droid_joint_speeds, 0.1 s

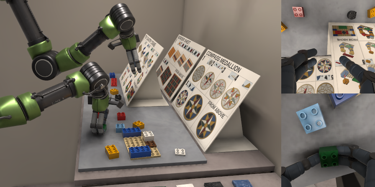R joints -28 -6 111 28 -75 135, 402 3 15, 0 0 -100, -31 -95 0, 25, tips 0 -20 127, 12 22 130, -12 22 130. L joints -16 15 115 -55 -113 -103, 553 193 202, 28 10 -96, 7 99 12, 47, tips 0 33 145, 12 -31 147, -12 -32 147. Torso joints 646. Base. Camera 375 -915 495, 17 92 -34, 99 -17 3

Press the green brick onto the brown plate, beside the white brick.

[0.00, 0.02, 0.15, -0.04, -0.13, 0.12, 0.92, 0.000, 0.000, 0.000, 0.000, 0.000, 0.000, 0.000, 0.000, 0.000, 0.00, 0.00, 0.00, 0.00, 0.00, 0.00, 0.63, 0.000, 0.000, 0.000, 0.000, 0.000, 0.000, 0.000, 0.000, 0.000, 0.000, 0.000, 0.000, 0.00]
